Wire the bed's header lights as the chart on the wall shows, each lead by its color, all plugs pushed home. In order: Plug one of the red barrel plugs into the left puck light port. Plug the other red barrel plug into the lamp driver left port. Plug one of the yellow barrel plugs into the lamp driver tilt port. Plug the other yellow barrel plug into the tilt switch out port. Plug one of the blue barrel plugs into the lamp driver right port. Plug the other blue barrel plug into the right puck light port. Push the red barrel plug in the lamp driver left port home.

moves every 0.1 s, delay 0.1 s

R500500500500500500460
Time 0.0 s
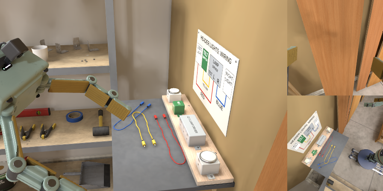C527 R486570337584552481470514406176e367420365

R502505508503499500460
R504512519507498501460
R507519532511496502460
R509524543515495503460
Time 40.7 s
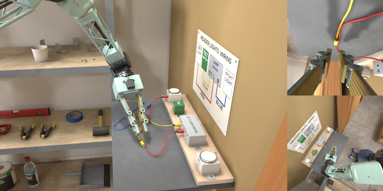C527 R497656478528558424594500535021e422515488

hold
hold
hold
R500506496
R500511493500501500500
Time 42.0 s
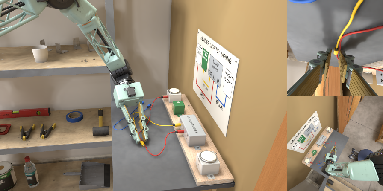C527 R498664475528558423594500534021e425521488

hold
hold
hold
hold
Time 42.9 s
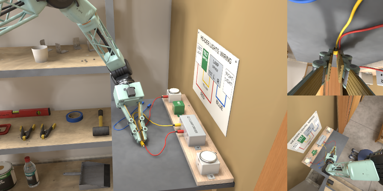C527 R498662475528558424594500535010e424519488

R501464507500490500500
R504468513500484500500
R506475521499481500500
R508482525499481500500
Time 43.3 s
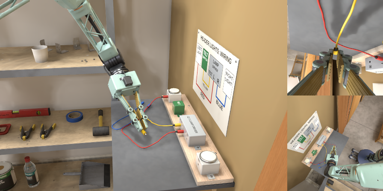C527 R499649480543559431585500553010e416504486

R510490529500481500500
R510496531500480500500
R510498531500479500500
R510500532501479500500
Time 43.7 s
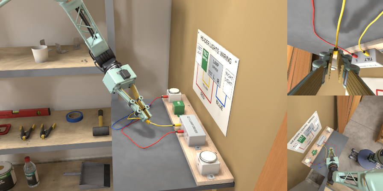C527 R503646493560558445567501574010e410499488

R509500532502479500500
R509500532501479500500
R510500531501479500500
R511500531501479500500
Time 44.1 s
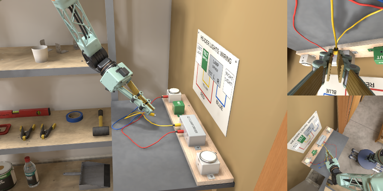C527 R507646506573558464543502590010e407496489

R511501531502479500500
R511502531502479500500
R512504529502479500500
R515507527501479500500
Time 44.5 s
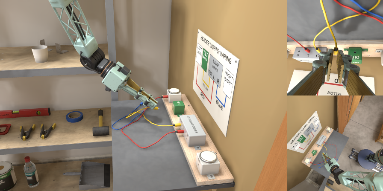C527 R512647519580558486516501599010e408494487

R520515522501479500500
R523522516502481501500
R525522509502487501500
R523515504502493500500
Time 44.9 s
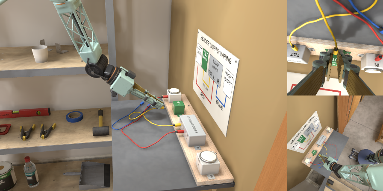C527 R520654527581559505493501600010e416499483

R515508501
hold
hold
hold
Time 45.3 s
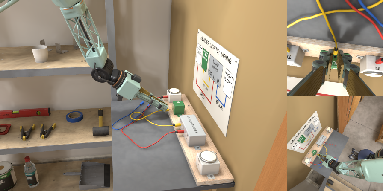C527 R524656527581558508490500600010e419502482

hold
hold
R502499500
R503498501
R505498501500501501500
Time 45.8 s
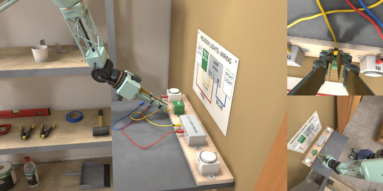C527 R525656527581558508490500600010e419502482

R505498501
R505498501
R505498501
R505499501
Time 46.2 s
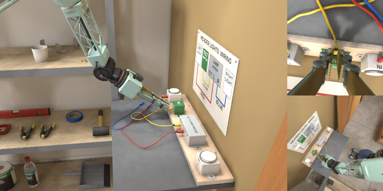C527 R526655528580559507491500600010e420502481

R505500501
R505500500
R506500500
R507500501
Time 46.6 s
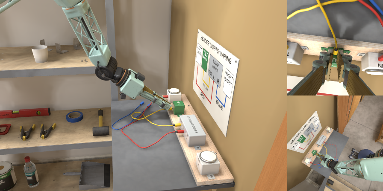C527 R528655528580559507491500600010e420502481

R507500501
R508500501
R510501501501500498500
R510501501
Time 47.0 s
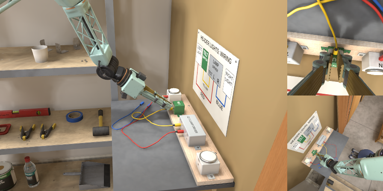C527 R529655528580560507491501600010e420502481

R507501501
hold
hold
R503500501
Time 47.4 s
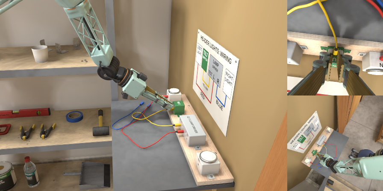C527 R530655528580560507491500600010e421503481

R500500500
R500500500
R500500500
hold
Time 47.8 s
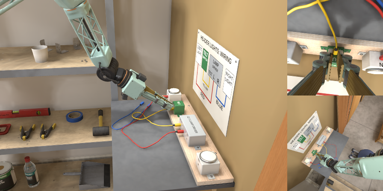C527 R530655528581558508491499600010e421503481

hold
hold
hold
hold
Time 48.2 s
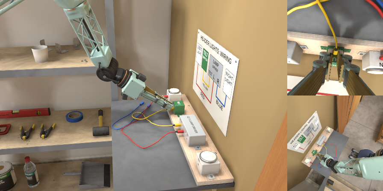C527 R530655528581558509490499600010e421503481

R501500500499501501500
R501500500501499499521
R501500500501499499500
R501500500
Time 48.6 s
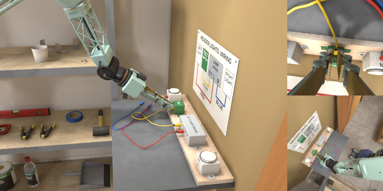C527 R530655528581559507492500600015e421503481

hold
R499499500
R494489500
R487479500500498500500
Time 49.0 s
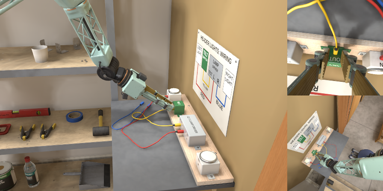C527 R530655528580559507492500600032e420501481

R483474502500492500500
R482480504500486500500
R482487506500482500500
R481492509500481500500
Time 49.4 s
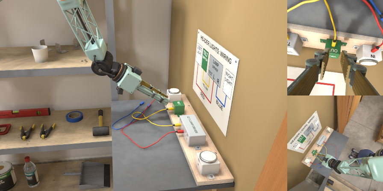C527 R523646529579558518478500598032e417491475

R481496511500481500500
R481499513501480500500
R482501514501480500500
R483503514501480500500
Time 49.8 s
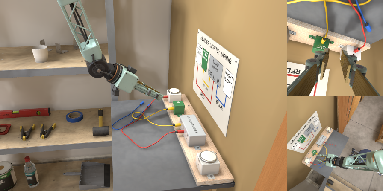C527 R515644534573557538453501588032e419487470

R483506515501480501500
R483507514502479501488
R484508515502479501500
R485511515502479501500
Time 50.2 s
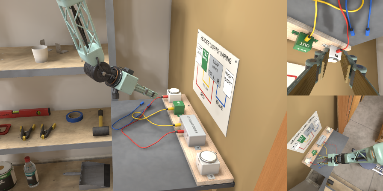C527 R507646540561557555432501573030e424488465

R488513515502479501500
R490516514502480501500
R495519511501485501500
R499519509501491501500
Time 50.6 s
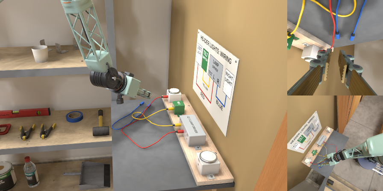C527 R502651546545557569416501553020e432494462

R501513506
R501506502
R500500499501499500500
R500500499
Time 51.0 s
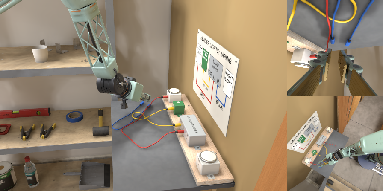C527 R503656548541556572413500549020e434498462

hold
hold
hold
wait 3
R499506502500498500500
